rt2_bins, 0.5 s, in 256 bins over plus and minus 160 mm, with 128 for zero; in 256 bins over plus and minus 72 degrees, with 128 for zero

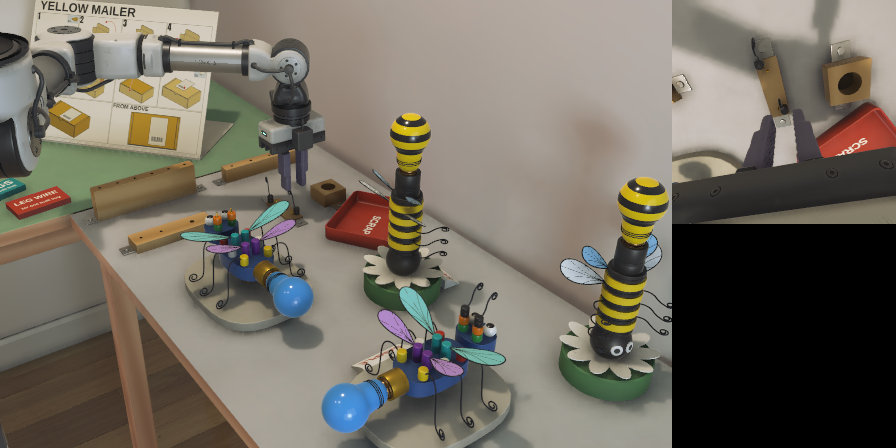R 757 100 831, -1 -1 -100, 100 -6 -1, 21. Base. Camera 31 -945 1493, 53 68 -51, 79 -62 0

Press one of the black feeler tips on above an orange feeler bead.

0 128 129 118 128 128 129 206 128 128 128
